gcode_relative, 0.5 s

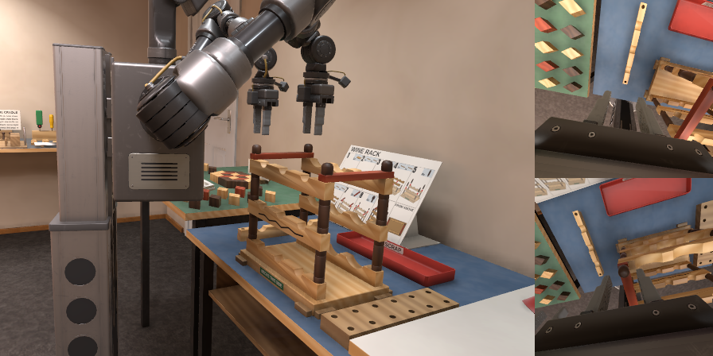R 448 76 351, 0 -1 -100, 25 -97 1, 44. L 342 234 333, 0 0 -100, 26 -97 0, 44. Base. Camera 44 -1050 439, 24 95 -19, 97 -24 5

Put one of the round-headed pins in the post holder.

T1 G91 G1 X0.3 Y0.1 Z-3.6
T2 G91 G1 X-0.4 Y0.0 Z-3.4 A0.0 B-0.2 C-0.2 S44.3
